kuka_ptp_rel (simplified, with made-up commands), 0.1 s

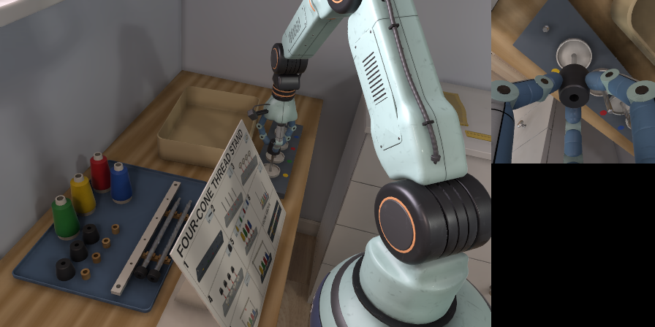R joints 58 39 98 6 39 12, 263 -450 129, -1 -1 -100, 27 -96 0, 27, tips 0 -21 146, 19 11 146, -19 11 146. Torso joints 305. Base. Camera 185 462 751, 13 -78 -61, -96 -24 10

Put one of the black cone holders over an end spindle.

PTP_REL {A1 -0.09, A2 1.01, A3 0.06, A4 0.15, A5 -1.09, A6 -0.10}
GRIP(12.6)
